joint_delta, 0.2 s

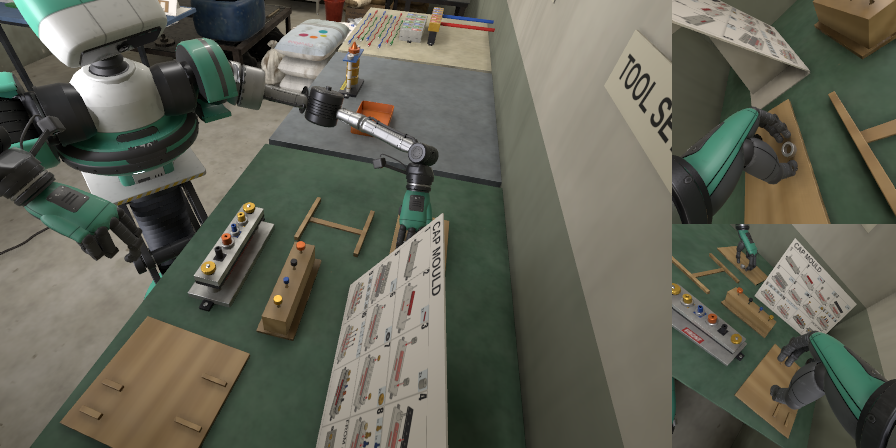R joints 133 66 -104 123 103 -61 14, 436 -133 234, 0 1 -100, 71 70 0, 39, tips 14 20 124, 24 74 125, 6 74 125, -10 40 66, -22 39 60. L joints 60 61 -44 64 100 -69 -55, 574 440 26, 0 0 -100, -70 71 0, 37, tips 14 -21 124, 24 -73 126, 6 -73 125, -10 -40 66, -21 -39 60. Torso joints 233. Base. Camera 968 -104 702, -56 46 -70, 60 80 4

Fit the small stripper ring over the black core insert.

R500500500500500500500501t500500500i500501500r500500500l500500500 L499499500499500501498499t500500500m500500500l501500500 B500500500
